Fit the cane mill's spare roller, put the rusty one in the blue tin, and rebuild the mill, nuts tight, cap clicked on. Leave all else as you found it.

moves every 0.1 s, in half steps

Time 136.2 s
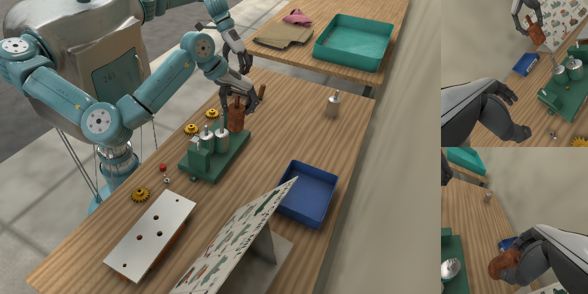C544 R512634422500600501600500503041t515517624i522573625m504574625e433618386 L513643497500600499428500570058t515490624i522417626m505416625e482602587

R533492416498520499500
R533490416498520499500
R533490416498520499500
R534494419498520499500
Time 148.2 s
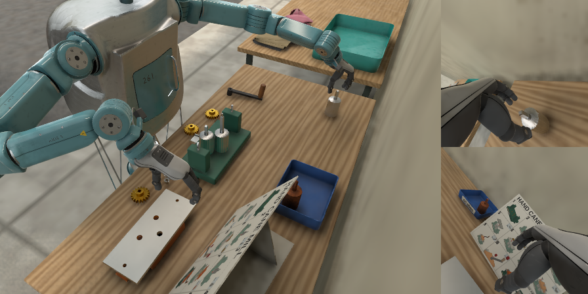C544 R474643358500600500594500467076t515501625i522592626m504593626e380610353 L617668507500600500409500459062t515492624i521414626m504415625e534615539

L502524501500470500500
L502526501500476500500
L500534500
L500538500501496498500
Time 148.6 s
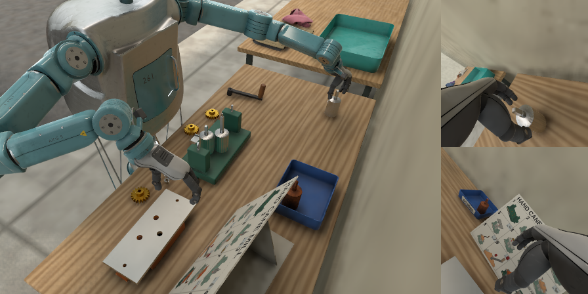C544 R474643358500600500594500467076t515501625i522592626m504593626e380610353 L617676507500600499418499443062t515492624i521414626m504415625e535617532

L500540500
L501536498
L500532500
L500526500
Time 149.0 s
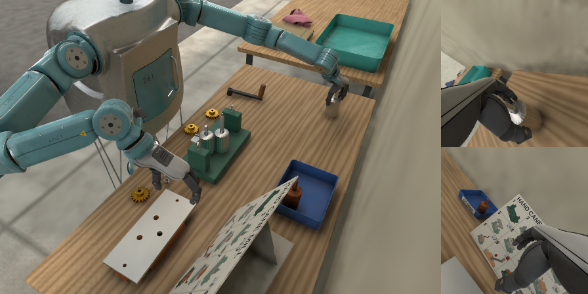C544 R474643358500600500594500467076t515501625i522592626m504593626e380610353 L617682507500600500418500443062t515492624i521414626m504415625e534621529

L500514500
hold
hold
Lt500497500i500502500m500503500
Lt500495500i500504500m500505500
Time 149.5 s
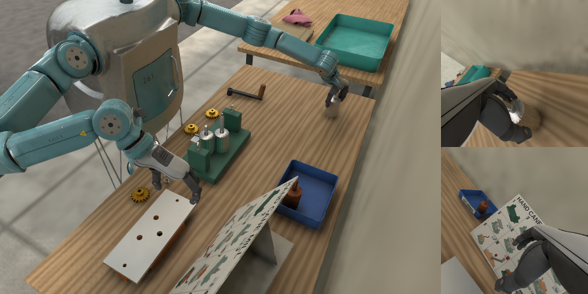C544 R474643358500600500594500467076t515501625i522592626m504593626e380610353 L617684507500600500418500443059t515490624i521415626m504416625e533621528

Lt500495500i500504500
Lt500495500i500504500m500505500
Lt500496500i500505500m500505500
Lt500496500i500505500m500505500
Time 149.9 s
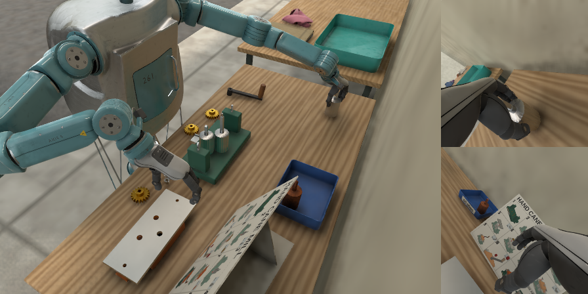C544 R474643358500600500594500467076t515501625i522592626m504593626e380610353 L617684507500600500418500443048t516485624i521421626m505422625e533621528

Lt500496500i500505500m500499500
Lt500496500i500500499
Lt499500500i500502500m500501500
Lt501486498i499511498m500507499
Lt502472493i499522496m500512498
Lt504462486i499528492m500514496
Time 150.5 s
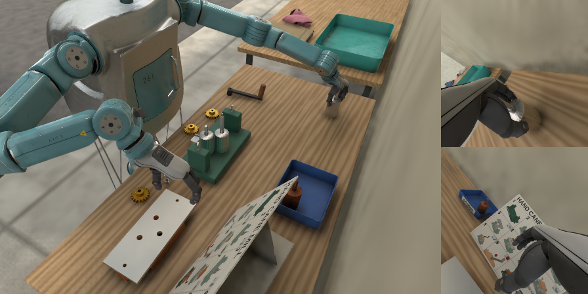C544 R474643358500600500594500467076t515501625i522592626m504593626e380610353 L617684507500600500418500443041t515480624i522423625m504424625e533621528

Lt504463487
Lt504462486i499529492m500515496
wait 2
Lt503465488i498527493m501514496
Lt502472492i498522495m501511497
L500492500t502473492i498521495
L500484500
R498500499 L500470500500500500500t503469490i499524494m500512497
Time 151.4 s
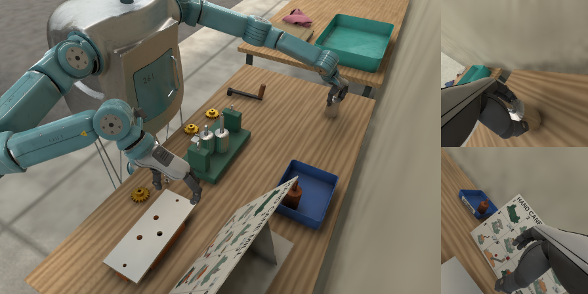C544 R474643358500600500594500467076t515501625i522592626m504593626e380610353 L617684507500600500418500443042t516481624i521423625m504424625e533621529

L500454500t503465488i499526493m500513496
L501442498t504461486i499528492m500515496e508470516
L501432498
L500430500m501514496
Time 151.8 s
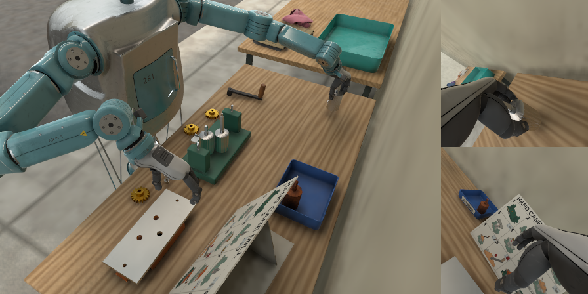C544 R474643358500600500594500467076t515501625i522592626m504593626e380610353 L617676507500600500418500443041t516480624i521424625m503424625e535617532

L498434499t503461486
L498438499
L498440499
L500438500
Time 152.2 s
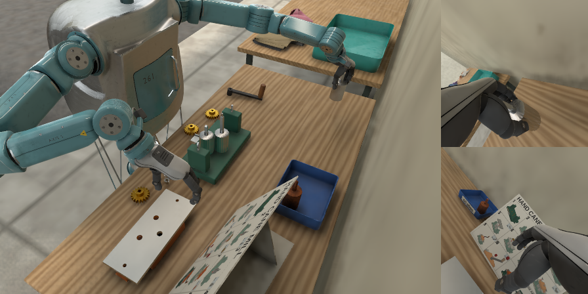C544 R474643358500600500594500467076t515501625i522592626m504593626e380610353 L617662507500600500418500443041t516481624i521424625m504424625e536612535

L499438502
L498438499
L496440498
L492440494
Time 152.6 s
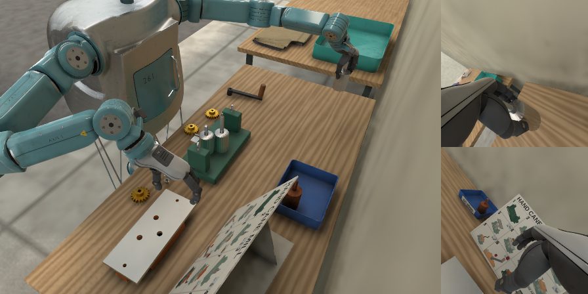C544 R474643358500600500594500467076t515501625i522592626m504593626e380610353 L617652507500600500418500443041t516481624i521424625m504424625e536607535

L484440491500502500500
L466448482500508500500e498482525
L448460474500514500500e497490538
L432476465500518500500e493502543
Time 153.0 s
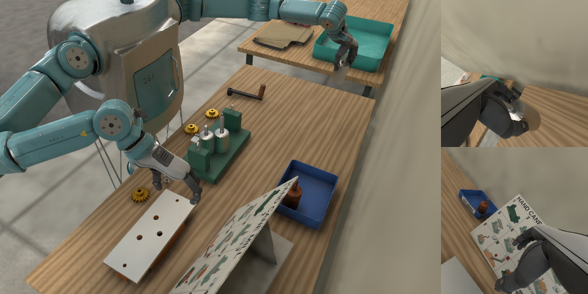C544 R474644358500600500594500467076t515501625i522592626m504593626e380610353 L611642503500600500415500448041t516481624i521424625m504424625e536604540

L424488459500520500500e494504536
L419492455501520503500e492506529
L418492457501520503500e495504522
Re500496500 L418494457499520502500e496506516
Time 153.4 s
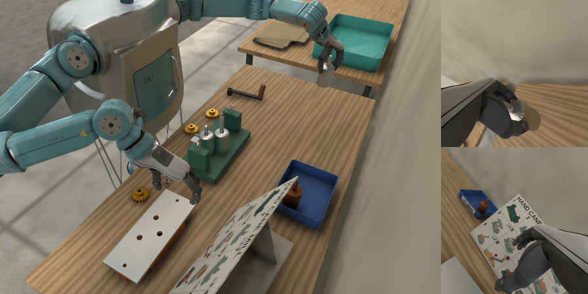C544 R474643358500600500594500467076t515501625i522592626m504593626e380610353 L596641495500600500409500459041t516481624i521424625m504424625e535606547

L417494455499520502500e496506509
L417492455500520500500e498500504
L417494455500520500500e501500498
L419494455499520502500e502500494
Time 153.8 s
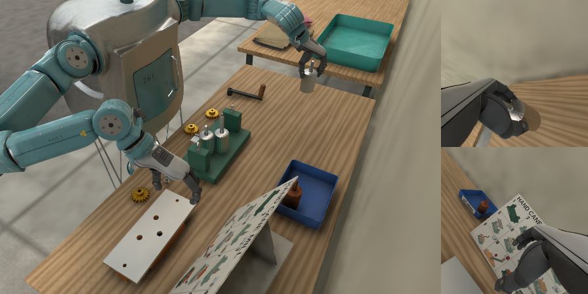C544 R474644358500600500594500467076t515501625i522592626m504593626e380610353 L576641485501600500403501476041t516481624i521424625m504424625e534607549

L418494457501520503500
L419492455501520503500e506494481
L417492455499520502500e507474479
L417492455500520500500e507454477
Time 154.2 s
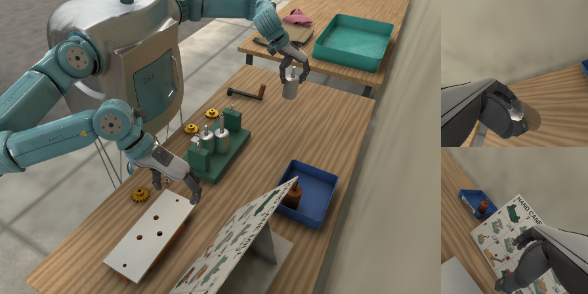C544 R474643358500600500594500467076t515501625i522592626m504593626e380610353 L559641475500600500400500491041t516481624i521424625m504424625e535605545

L418492457500520500500e507454473
L419492455499520502500e506456464
L423492457501518503500e505452461
L429492462502516501500e503462456
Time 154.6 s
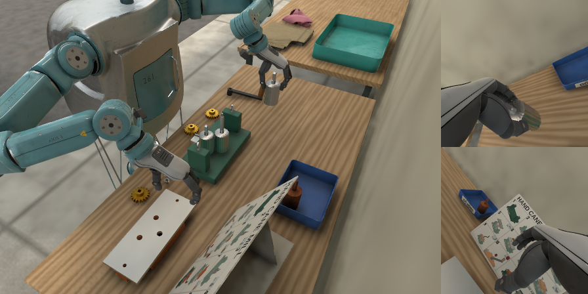C544 R474643358500600500594500467076t515501625i522592626m504593626e380610353 L541641466500600500400500505041t516481624i521424625m504424625e536595538

L438492468500516500500e500470459
L450494475499512502500e499472467
L463492480500510500500e498476473
L479492489e498486484
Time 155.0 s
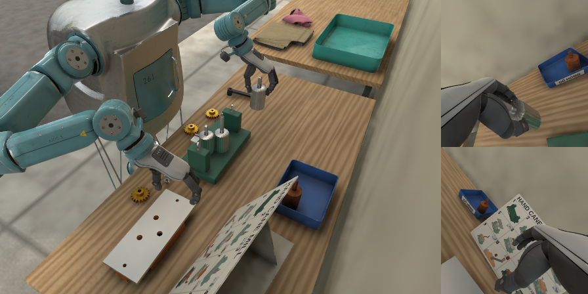C544 R474644358500600500594500467076t515501625i522592626m504593626e380610353 L530641460500600501401500515041t516481624i521424625m504424625e536590530

Le500496496
hold
hold
hold
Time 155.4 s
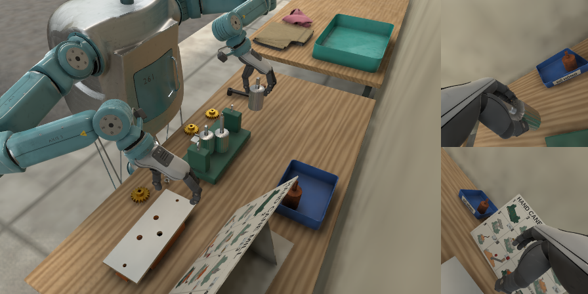C544 R474644358500600500594500467076t515501625i522592626m504593626e380610353 L529641460500600501401500516041t516481624i521424625m504424625e536590529

hold
R497498501
hold
hold
hold
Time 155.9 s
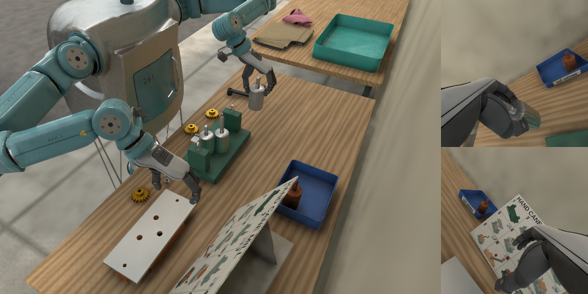C544 R474643358500600500594500467076t515501625i522592626m504593626e380610353 L529641460500600501401500516041t516481624i521424625m504424625e536590529

B496498500
B486492499
Lt502461486m501515495 B472485498
B461478498
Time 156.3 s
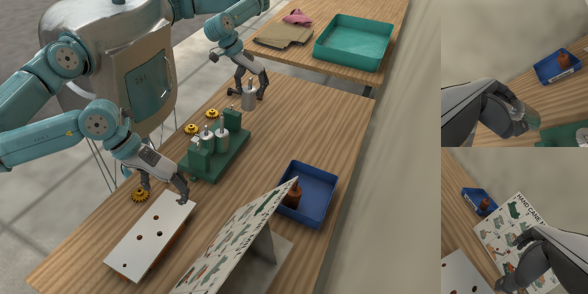C544 R464643358500600500594500466076t515501625i522592626m504593626e373610353 L520641459500600501401500516041t515481624i521424625m504424625e529590529

B455475498
B455476498
R500500500 B461479498
B473485499
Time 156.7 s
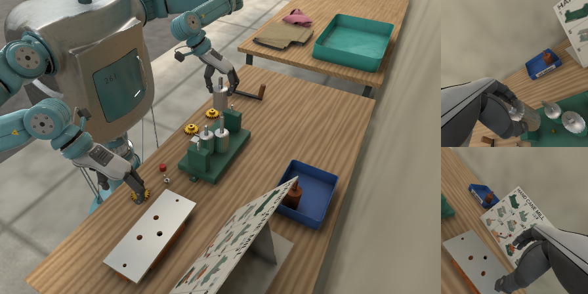C544 R441643358501600500594499466076t515501625i522592626m504593626e349610354 L498641459500600501401500517041t514481624i521424625m504424625e508590528

B487493499
hold
hold
hold
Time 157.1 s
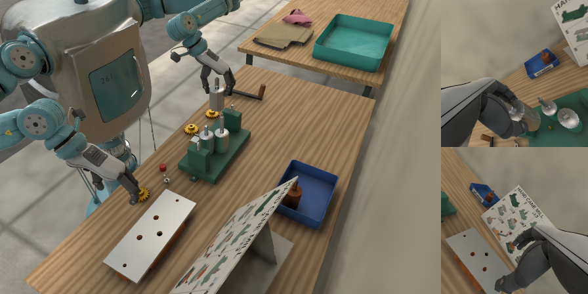C544 R440643358500600500594500466076t515501625i522592626m504593626e345610354 L497641459500600501401500517041t514481624i521424625m504424625e504590528

hold
hold
hold
L500500500
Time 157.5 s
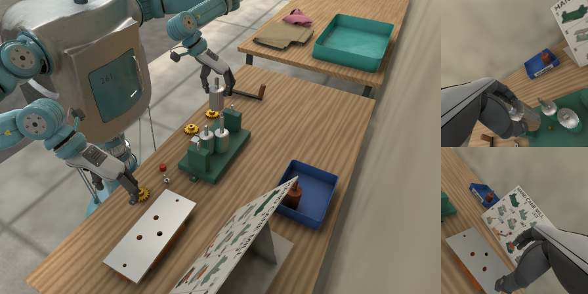C544 R440643358500600500594500466076t515501625i522592626m504593626e346610354 L497641459500600501401500517041t514481624i521424625m504424625e504590528

L498506499
L497514501
L499520502
L500526500
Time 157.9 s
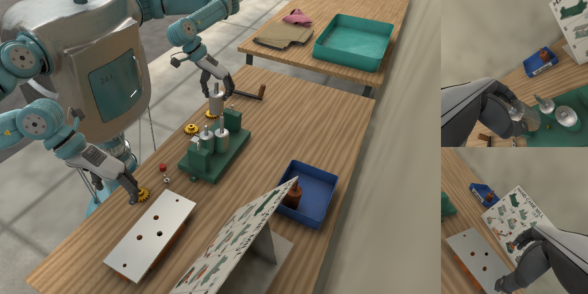C544 R439643358500600500594500466076t515501625i522592626m504593626e346610354 L496645459500600501401500517041t514481624i521424625m504424625e504593528

L500532500498498499500
L500542500t504461486
L499548502
L497550501e501526498
